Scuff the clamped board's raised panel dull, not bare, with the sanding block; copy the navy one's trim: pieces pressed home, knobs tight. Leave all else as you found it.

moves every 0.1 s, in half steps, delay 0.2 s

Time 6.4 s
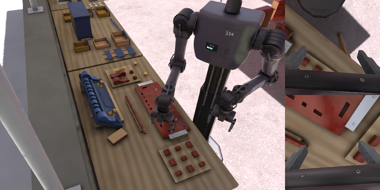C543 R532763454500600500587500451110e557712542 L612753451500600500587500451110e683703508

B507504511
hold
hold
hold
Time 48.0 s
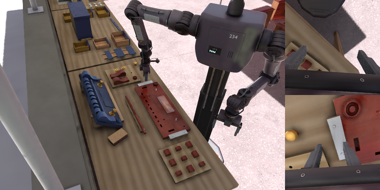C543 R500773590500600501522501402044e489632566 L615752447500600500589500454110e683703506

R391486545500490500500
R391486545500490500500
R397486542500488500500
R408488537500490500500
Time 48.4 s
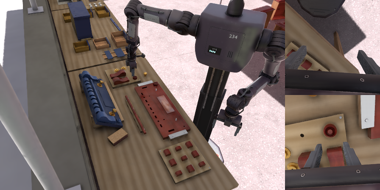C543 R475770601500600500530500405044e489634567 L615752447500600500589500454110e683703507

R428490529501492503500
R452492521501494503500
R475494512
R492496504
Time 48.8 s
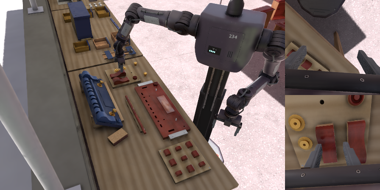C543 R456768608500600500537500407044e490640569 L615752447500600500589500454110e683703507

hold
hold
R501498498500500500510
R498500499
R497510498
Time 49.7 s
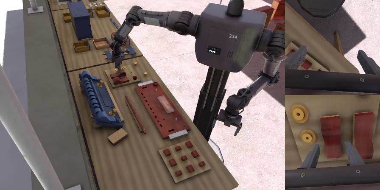C543 R453772608500600500538500407054e492646571 L615752447500600500589500454110e683703507

R503536499
R503528499
R503518499
hold
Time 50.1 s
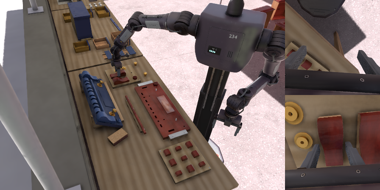C543 R452781608500600500538500407054e495655572 L615752447500600500589500454110e683703507

hold
R502498501
hold
hold
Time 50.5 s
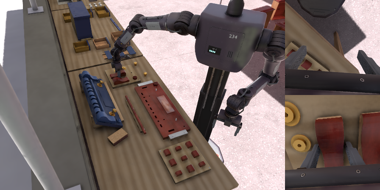C543 R452782608500600500538500407054e495656572 L615752447500600500589500454110e683703507

R503498499500498500460
R503496499500498500460
R503496499500500500460
hold
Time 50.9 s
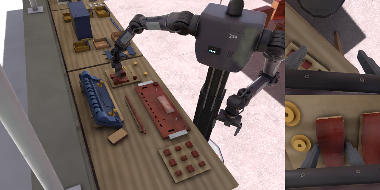C543 R452782608500600500538500408054e495656572 L615752447500600500589500454110e683703507

R502498501500500500490
R502498501500500500490
R503496499500500500490
R503480499
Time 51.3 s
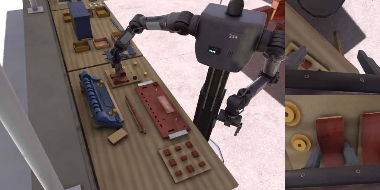C543 R452782608500600500538500408043e495656572 L615752447500600500589500454110e683703507

R502460501
R503434499
R504420498
R503430499
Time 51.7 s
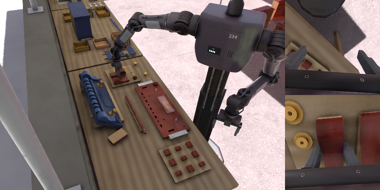C543 R452776608500600500538500408043e492647571 L615752447500600500589500454110e683703507

R504454501500500500500
R502476501
hold
hold
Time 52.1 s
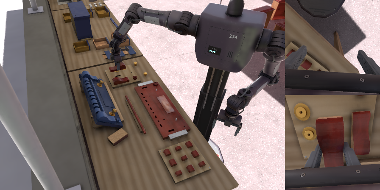C543 R452764608500600500538500408043e490637568 L615752447500600500589500454110e683703507

hold
B500499499
B496493493
B489482482
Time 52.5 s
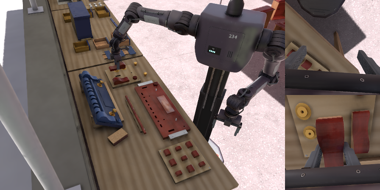C543 R452763608500600500538500408043e490638568 L615752447500600500589500454110e683703507

B482471471
B477463463
B474459459
B475460460
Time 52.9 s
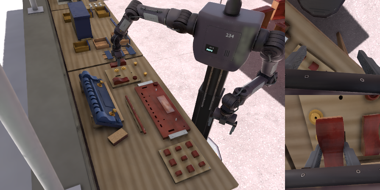C543 R453762626500600501532501405043e487638590 L605753455500600500586500449110e675703513

B479467467
B486477477
B494490488
hold
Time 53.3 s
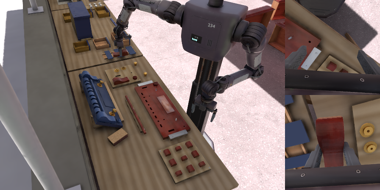C543 R455765664500600499521499402043e485637618 L586752476501600499579499439110e664703523

hold
hold
hold
R499506509
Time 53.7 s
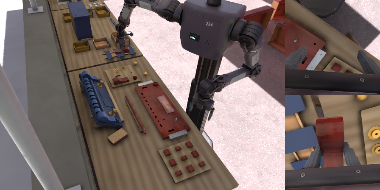C543 R457762664500600501520501402043e486637618 L587753475500600500579500438110e664703522

hold
hold
hold
hold
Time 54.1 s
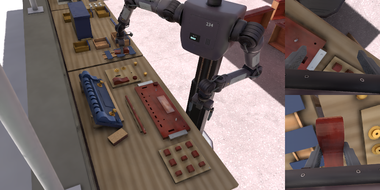C543 R457764666500600500520500402043e486638619 L585752477500600500579499438110e664703522

R511498483500484500500
R521502466500466500500
R531504443500442500500
R541506424500422500500
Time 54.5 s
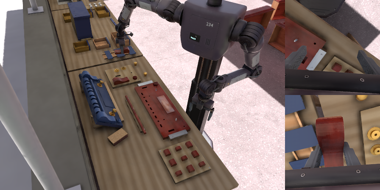C543 R458764663500600500529500404043e485635618 L586752476500600500579500438110e664703522

R549506412500414500500
R551506409500410500500
R548508410500408500500
R547510411498408499500
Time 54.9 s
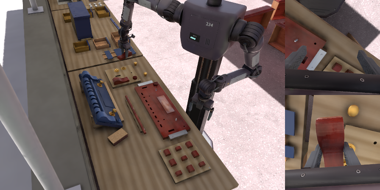C543 R467765646500600500577501436043e482627613 L586752476500600500579500438110e664703522

R549508412499408497500
R550508411500408500500
R550508411500408500500
R551508409500408500500e492504487
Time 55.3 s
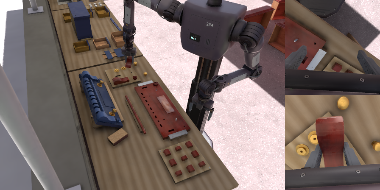C543 R477768626500600500600500502043e481624610 L586752476500600500579500438110e664703522

R548508410500408500500
R550508411498408499500
R550510411498408499500
R549508412499408502500
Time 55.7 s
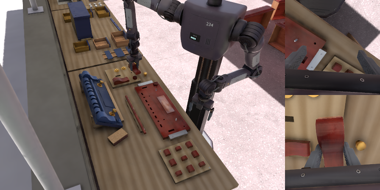C543 R488770605500600500574500567043e480626608 L586752476500600500579500438110e664703522

R550508411499408502500
R550508411500410500500
R548508414500412500500
R542510422500420500500
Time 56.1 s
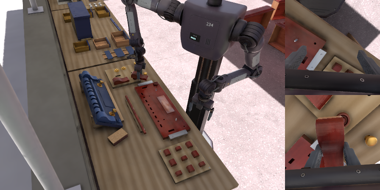C543 R499772585500600500512500599043e482635614 L586752476500600500579500438110e664703522

R527516448500448500500
R513520477498478499500
R506514494498492499500
hold
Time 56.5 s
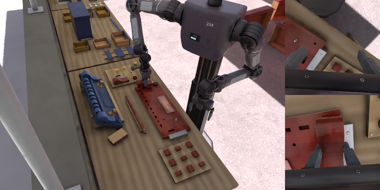C543 R506776571500600500464500593043e489650621 L586752476500600500579500438110e664703522

hold
hold
hold
hold
hold
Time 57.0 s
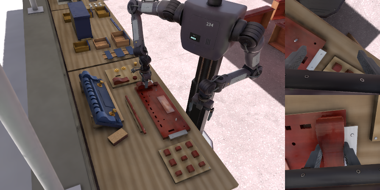C543 R506777571501600500462500593043e489651621 L586752476500600500579500438110e664703522

R503498502
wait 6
R500500500
R497500501
hold
R500498500
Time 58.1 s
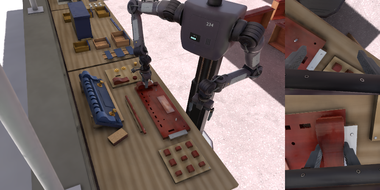C543 R506777571501600500462500593043e489651621 L586752476500600500579500438110e664703522

hold
hold
R503510499
R504520501
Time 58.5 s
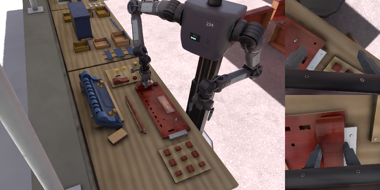C543 R505777571501600500462500593043e489651621 L586752476500600500579500438110e664703522

R503516502
R503508499
hold
R503502499
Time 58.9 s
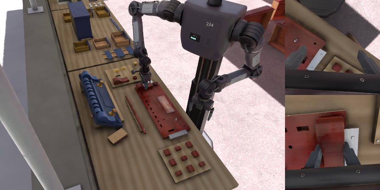C543 R505780571500600500462500593043e491655622 L586752476500600500579500438110e664703522

hold
R502502501500500500500
R502504501
R503506499
R503510499
R503514499
R503516499
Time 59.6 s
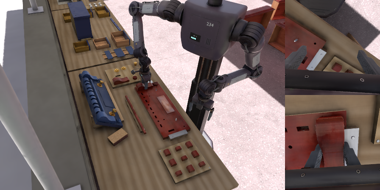C543 R505780571500600500462500592043e492655622 L586752476500600500579500438110e664703522

hold
hold
R503508499
R504502501
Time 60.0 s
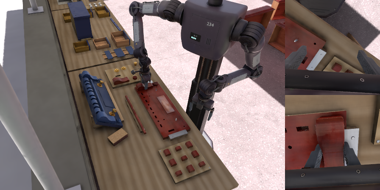C543 R505781571500600500462500592043e492655622 L586752476500600500579500438110e664703522

R503498499
R503494499
hold
hold
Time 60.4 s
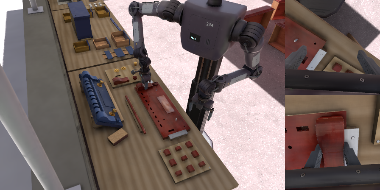C543 R505781571500600500462500592043e491655622 L586752476500600500579500438110e664703522

hold
R503494499500500500511
hold
hold
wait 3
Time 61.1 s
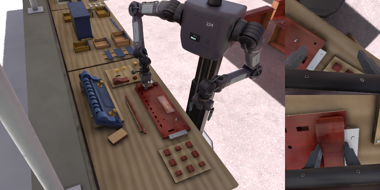C543 R505780571500600500462500592054e491655622 L586752476500600500579500438110e664703522

hold
Le491504511
Le482504524
L503498499e477502528
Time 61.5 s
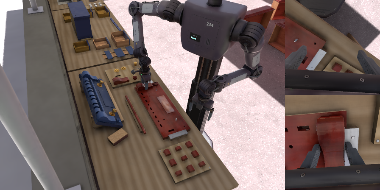C543 R505780571500600500462500592054e491654622 L586752476500600500579500438110e663703523

R504498501 Le474500528
Le471500526
Le470502523
Le468502522
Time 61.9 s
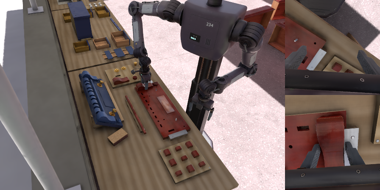C543 R506780571500600500462500592054e491654622 L586752476500600500579500438110e657703529

R503484499 L503502488
R502466501 L502506468
R498448503500502500500 L502514439
R493432510500506500500 L503520413
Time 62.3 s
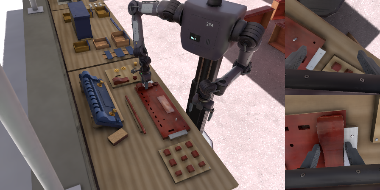C543 R505776571500600500462500592054e489650621 L586753473500600500579500438110e651704531

R481452536500520500500 L502522393e425526455
R465488560500532500500 L501518412e438520456
R468502551500526500500 L502508461e475508476
L503498495e500502493
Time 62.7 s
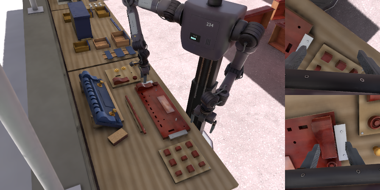C543 R500767578500600500475500597054e481631612 L585758452500600501579500438110e636709524

hold
R505498503
R503498499
L502502497
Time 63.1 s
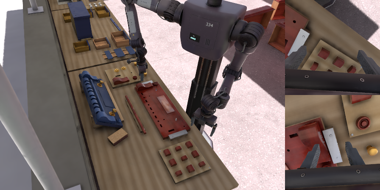C543 R499768582500600500480500598054e480630610 L586757452500600500579500438110e636709523

hold
hold
R503500499 L503498502
R503500499
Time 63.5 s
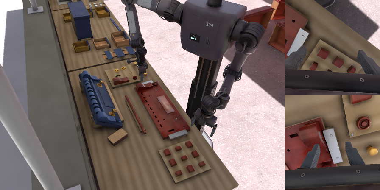C543 R499768581500600500480500598054e480630610 L585758451500600500579500438110e636709523

hold
hold
R495504511500506500492
R486512524500512500500
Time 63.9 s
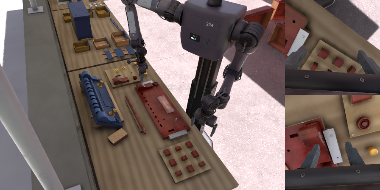C543 R499768581500600500480500598054e480630611 L586758452500600500579500438110e636709523

R476520544499522502500
R468528558499530502500
R465530563500530500500
R466528559502530501500
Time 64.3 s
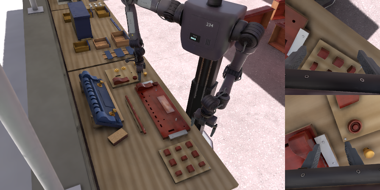C543 R493773590500600500496500600046e481631611 L586758452500600500579500438110e636709523

R476520544501522503500
R487512527499514502500
R494504513
R499500504500502500500
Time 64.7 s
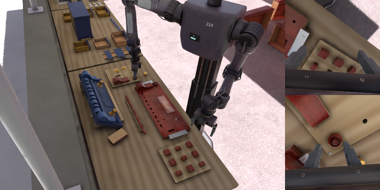C543 R487778600500600500513500599046e482633613 L586758452500600500579500438110e636709523

hold
R503498499
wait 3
R504496501
hold
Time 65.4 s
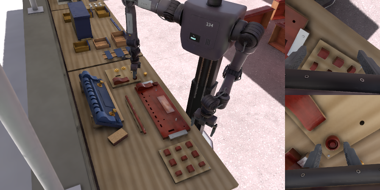C543 R487778600500600500514500599046e482634613 L586758452500600500579500438110e636709523

R502498501
hold
hold
R502506501
R502514501
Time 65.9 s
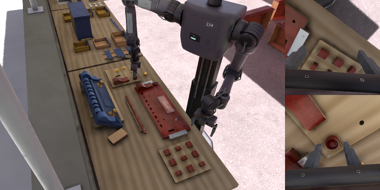C543 R487778601500600500514500599046e482633613 L586758452500600500579500438110e636709523

R503516499
R502518501
R503514499
R503510499
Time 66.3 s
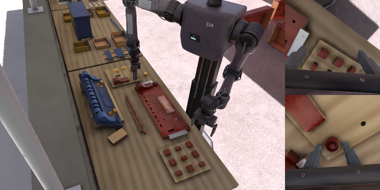C543 R486781601500600500514500599046e483638616 L586758452500600500579500438110e636709523

hold
hold
hold
R503498499500500500460
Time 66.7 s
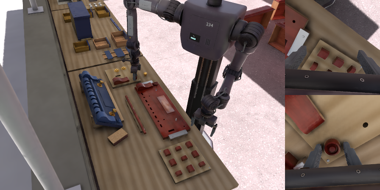C543 R486783601500600500514500599046e484639617 L586758452500600500579500438110e636709523

R502498501500500500460
R502498501500500500460
hold
R503498499500500500460
R503498499500500500490
R503488499500500500490 L505500496500498500500
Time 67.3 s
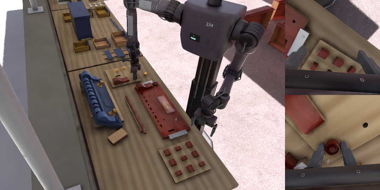C543 R486783601500600500514500599034e484639617 L586758452500600500579500438110e636709523

R503470499502500501490 L511502488500492500500
R505446496502498501500 L519506474500484500500
R511424488500496500500 L527508460500476500500
R526422464500488500500e478426442 L533510450500470500500
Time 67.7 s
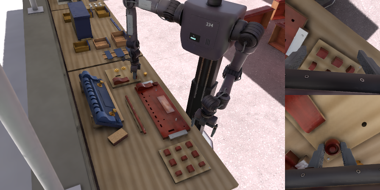C543 R486778600500600500514500599034e481632612 L587758450500600500581500442110e635710522

R548442431500474500500e488456461 L537512445500466500500
R565470409500466500500 L538512443500466500500
R576494397500462500500 L538510443499466502500
R573506397498460499500 L534508448499466502500
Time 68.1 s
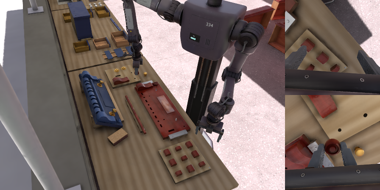C543 R494764589499600501499499600034e478623605 L594761438500600501593500463110e633711516

R564506408498464499500 L533508455500470500500
R560506413500468500500e563642575 L532508456498472499500
R563506410500466500500e567658544 L531510453498470499500
R567506403500464500500e560664499 L532512452500470500500
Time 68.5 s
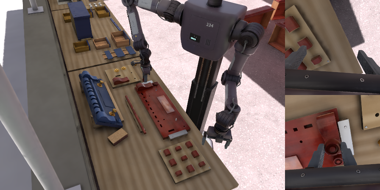C543 R509765567500600500471500596034e487647619 L601763427500600501599500487110e631712510

R572508396500462500500 L532512449500470500500
R575508391500460500500 L532510449500472500500
R579508389500460500500e550636389 L526506462500478500500
R582508388500460500500e519600356 L518504476498484499500
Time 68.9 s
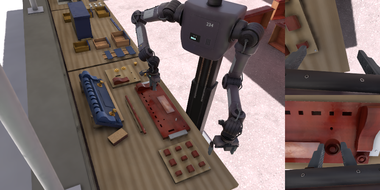C543 R523767545500600500446500584034e500682613 L607765416500600500599500510110e631712501

R572506399500462500500e482550344 L509502489497490501500
R558504416500468500500e464512351 L504500498
R550504428500472500500e472496366 L501498503500500500500
R556506420501468498500e491492362
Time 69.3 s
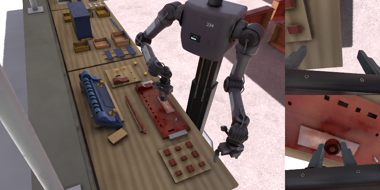C543 R539769521499600500423500564034e499696580 L611766410500600500598500521110e631712499

R568506401499462497500e509484345
R575506391498460499500e524468338
R575506391500460500500e538452342
R569510400500462500500e549446362
